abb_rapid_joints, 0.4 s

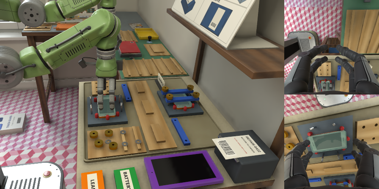R joints -15 -16 62 68 117 151 51, 464 -98 62, 1 -1 -100, 15 99 -1, 114, tips 18 -65 147, 18 65 147, -18 66 147, -18 -65 147. L joints 3 -16 83 47 118 150 -67, 500 217 121, 0 0 -100, 100 -4 0, 21, tips 19 19 147, 18 -18 146, -18 -18 146, -18 18 146. Torso joints 691. Base. Camera 409 -824 512, 21 83 -52, 98 -21 5
T_ROB_R: MoveAbsJ [-15.1,-15.7,61.5,68.4,116.8,150.7,51.2], vmax, fine, tool0;
T_ROB_R: g_MoveTo 113.7;
T_ROB_R: Set_thumb [18.4,-64.9,147.2];
T_ROB_R: Set_index [18.4,64.8,146.9];
T_ROB_R: Set_middle [-18.4,65.7,147.2];
T_ROB_R: Set_ring [-18.4,-64.5,146.9];
T_ROB_L: MoveAbsJ [2.6,-15.5,83.0,46.5,117.9,150.4,-67.0], vmax, fine, tool0;
T_ROB_L: g_MoveTo 20.7;
T_ROB_L: Set_thumb [18.9,18.8,146.6];
T_ROB_L: Set_index [18.4,-17.9,146.3];
T_ROB_L: Set_middle [-18.4,-18.3,146.3];
T_ROB_L: Set_ring [-18.4,18.1,146.1];
Set_torso [690.9];
Set_base [0.0,0.0,0.0];

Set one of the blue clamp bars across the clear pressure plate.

T_ROB_R: MoveAbsJ [-20.9,1.8,41.9,73.3,116.5,150.3,96.2], vmax, fine, tool0;
T_ROB_R: g_MoveTo 87.4;
T_ROB_R: Set_thumb [18.4,-54.2,147.2];
T_ROB_R: Set_index [18.4,47.2,146.8];
T_ROB_R: Set_middle [-18.4,48.0,147.1];
T_ROB_R: Set_ring [-18.4,-47.0,146.8];
T_ROB_L: MoveAbsJ [2.6,-15.6,83.1,46.5,117.9,150.4,-67.0], vmax, fine, tool0;
T_ROB_L: Set_thumb [18.9,18.9,146.6];
T_ROB_L: Set_index [18.4,-18.2,146.4];
T_ROB_L: Set_middle [-18.4,-17.9,146.4];
T_ROB_L: Set_ring [-18.4,18.4,146.1];
